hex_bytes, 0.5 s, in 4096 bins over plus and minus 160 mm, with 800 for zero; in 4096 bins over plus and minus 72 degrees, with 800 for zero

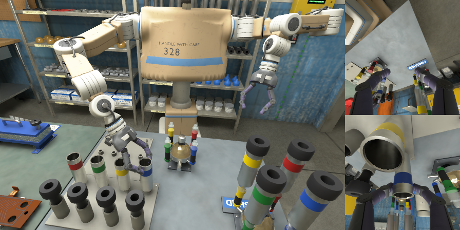R -80 474 427, 53 82 -22, 38 0 93, 35, tips 0 -25 145, 0 27 146. L 326 357 622, -21 94 -28, 79 0 -61, 54, tips 0 36 146, 0 -35 147. Base. Camera 1357, 1 54 84, 100 -3 0

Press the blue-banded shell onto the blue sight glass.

49A9224AF800800800D6B80081F7E88007DB7D17FD7FB7FF80080080091B800800800800800800800800800
